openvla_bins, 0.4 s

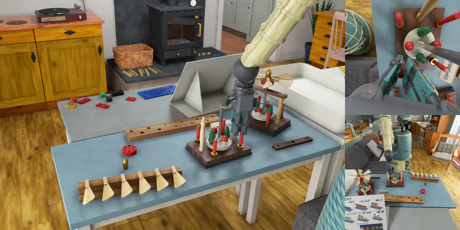R 241 52 1215, -1 89 45, -16 -45 88, 11. Base. Camera 705, 1 -89 -45

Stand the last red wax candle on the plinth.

128 137 133 128 128 128 0 128 128 128
